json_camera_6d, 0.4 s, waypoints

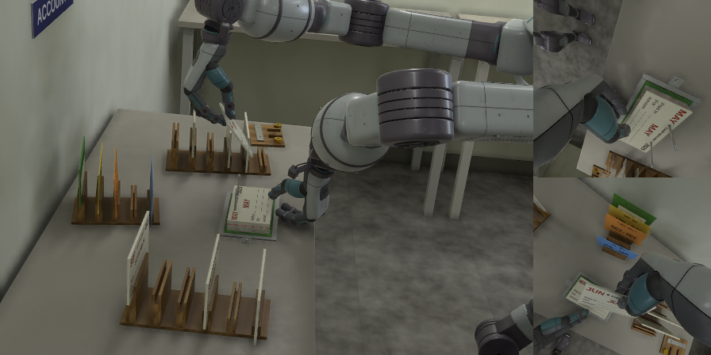R -94 -139 1892, 49 80 35, -87 44 22, 0, tips 17 48 152, 32 64 153, 10 68 155. L 30 58 1926, -66 9 74, -46 -83 -31, 22, tips 21 -36 153, 30 -79 154, 6 -79 154. Base. Camera 907, 8 -90 -42
{"right": {"position": [-0.094, -0.139, 1.892], "rotation": [-0.022, 0.411, -0.911, -0.872, 0.439, 0.219], "gripper": 0.000, "thumb": [0.017, 0.048, 0.152], "index": [0.032, 0.064, 0.153], "middle": [0.010, 0.068, 0.155]}, "left": {"position": [0.030, 0.058, 1.926], "rotation": [-0.590, 0.550, -0.591, -0.460, -0.831, -0.313], "gripper": 0.022, "thumb": [0.021, -0.036, 0.153], "index": [0.030, -0.079, 0.154], "middle": [0.006, -0.079, 0.154]}, "base": [0.000, 0.000, 0.000]}

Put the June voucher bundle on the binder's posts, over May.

{"right": {"position": [-0.066, -0.114, 1.856], "rotation": [-0.046, 0.422, -0.906, -0.770, 0.562, 0.301], "gripper": 0.000, "thumb": [0.024, 0.081, 0.137], "index": [0.029, 0.050, 0.146], "middle": [0.007, 0.051, 0.146]}, "left": {"position": [0.053, 0.047, 1.920], "rotation": [-0.604, 0.519, -0.604, -0.407, -0.853, -0.326], "gripper": 0.022, "thumb": [0.022, -0.036, 0.153], "index": [0.030, -0.080, 0.154], "middle": [0.006, -0.080, 0.154]}, "base": [0.000, 0.000, 0.000]}
